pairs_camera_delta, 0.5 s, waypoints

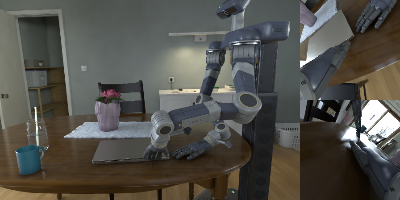R 203 321 924, -34 94 7, -90 -31 -31, 30, tips 56 104 75, 27 143 95, 4 154 101, -17 145 97, -40 121 87. L 46 284 759, 6 100 2, 20 1 -98, 28, tips 55 -104 75, 27 -140 101, 5 -153 103, -17 -145 97, -40 -123 85. Camera 1198, -3 -98 -18

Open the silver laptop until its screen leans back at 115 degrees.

R: position x=+0 y=+0 z=+0 rotation rx=+0.0 ry=+0.1 rz=-0.2 grip=-1 thumb thumb_x=+0 thumb_y=+0 thumb_z=+0 index index_x=+0 index_y=-1 index_z=+1 middle middle_x=+0 middle_y=-1 middle_z=+1 ring ring_x=-1 ring_y=-1 ring_z=+1 little little_x=+0 little_y=+2 little_z=-3 | L: position x=+3 y=+19 z=+0 rotation rx=-0.5 ry=+0.3 rz=-0.3 grip=+1 thumb thumb_x=+0 thumb_y=+0 thumb_z=+0 index index_x=+1 index_y=-3 index_z=-4 middle middle_x=-1 middle_y=-3 middle_z=-4 ring ring_x=+0 ring_y=+1 ring_z=+0 little little_x=+0 little_y=+0 little_z=+0
